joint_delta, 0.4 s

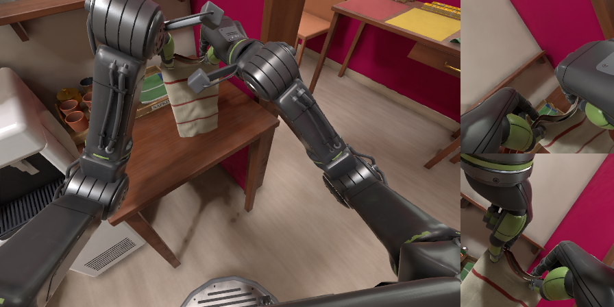R joints 50 15 -36 117 9 -72 34, 568 -23 288, 65 25 -72, 69 22 69, 0, tips 15 40 125, 20 52 126, 6 45 63, -10 43 56, -22 41 51. L joints 58 -1 -29 109 -3 -110 35, 555 58 286, 37 -4 -93, -92 -12 -36, 0, tips 16 -40 123, 17 -54 124, 7 -45 63, -11 -43 56, -22 -42 51. Torso joints 373. Base. Head -8 52. Camera 98 -11 534, 61 -9 -79, -14 -99 0

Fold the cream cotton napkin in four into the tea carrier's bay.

R500500500498500502500500t502517494i500483493m500500500r500500500l500500500 L499499502498501502500500t501489496i502510496m500500500r500500500l501500501 B502499502 E500500
